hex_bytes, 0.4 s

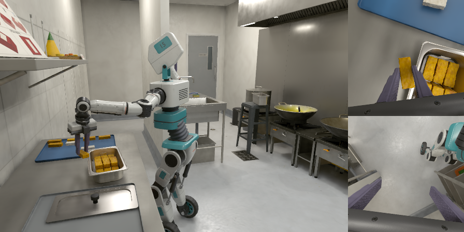R -14 132 2231, 0 100 0, -42 0 -91, 128. L -479 453 1133, -18 97 17, 70 0 72, 32. Base. Camera 555, 0 23 97, 100 1 0

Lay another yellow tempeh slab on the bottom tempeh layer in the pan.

8008008008008008000003758456DC7377F8AF8C3C800800800
